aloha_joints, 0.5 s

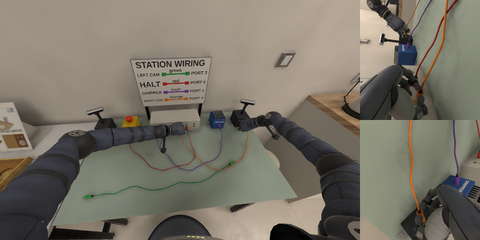R joints 47 53 -54 55 95 -47 -131, 642 -493 41, 66 -32 -67, -4 88 -47, 3, tips 17 33 106, 18 58 108, 7 45 63, -10 43 56, -22 42 51. L joints 70 17 -108 70 31 -6 0, 637 -47 40, 65 -11 -75, 3 99 -12, 3, tips 17 -34 106, 18 -58 108, 7 -45 62, -10 -43 56, -22 -42 51. Torso joints 749. Base. Camera 131 -7 662, 70 -6 -71, -8 -100 0
[1.219, 0.297, -1.876, 1.228, 0.534, -0.109, 0.006, 0.03, 0.017, -0.034, 0.106, 0.018, -0.058, 0.108, 0.007, -0.045, 0.062, -0.010, -0.043, 0.056, -0.022, -0.042, 0.051, 0.820, 0.929, -0.950, 0.959, 1.657, -0.827, -2.282, 0.03, 0.017, 0.033, 0.106, 0.018, 0.058, 0.108, 0.007, 0.045, 0.063, -0.010, 0.043, 0.056, -0.022, 0.042, 0.051, 0.749, 0.000, 0.000, 0.000]

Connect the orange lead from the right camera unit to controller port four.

[1.244, 0.271, -1.919, 1.177, 0.565, -0.069, 0.018, 0.00, 0.017, -0.038, 0.104, 0.019, -0.053, 0.104, 0.007, -0.045, 0.063, -0.010, -0.042, 0.056, -0.022, -0.042, 0.050, 0.844, 0.894, -0.948, 0.900, 1.653, -0.841, -2.307, 0.00, 0.017, 0.037, 0.104, 0.019, 0.053, 0.105, 0.007, 0.044, 0.063, -0.010, 0.043, 0.056, -0.021, 0.042, 0.051, 0.749, 0.000, 0.000, 0.000]
